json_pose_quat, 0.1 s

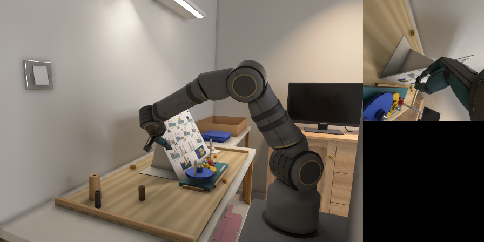R 500 -108 152, -38 -63 -68, 86 -51 1, 7, tips 13 26 104, 14 52 105, 6 38 53. Base. Camera 79 676 391, 42 -90 -15, -91 -42 1
{"arm": {"position": [0.500, -0.108, 0.152], "rotation": [0.201, 0.797, 0.450, -0.349], "gripper": 0.007, "thumb": [0.013, 0.026, 0.104], "index": [0.014, 0.052, 0.105], "middle": [0.006, 0.038, 0.053]}, "base": [0.000, 0.000, 0.000]}

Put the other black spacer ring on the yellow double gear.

{"arm": {"position": [0.447, -0.149, 0.146], "rotation": [0.160, 0.838, 0.364, -0.374], "gripper": 0.000, "thumb": [0.014, 0.036, 0.101], "index": [0.014, 0.042, 0.102], "middle": [0.005, 0.038, 0.053]}}
